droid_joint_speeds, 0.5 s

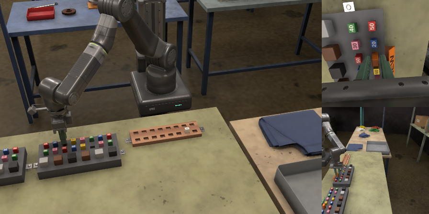R joints 46 48 70 0 61 44, 414 -468 70, 1 0 -100, -100 1 -1, 21. Torso joints 510. Base. Camera 1478 -339 971, -78 18 -60, 23 97 0

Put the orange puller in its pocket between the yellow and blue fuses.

[-0.08, -0.24, -0.02, 0.00, 0.26, 0.08, 0.45, 0.000, 0.000, 0.000, 0.000]
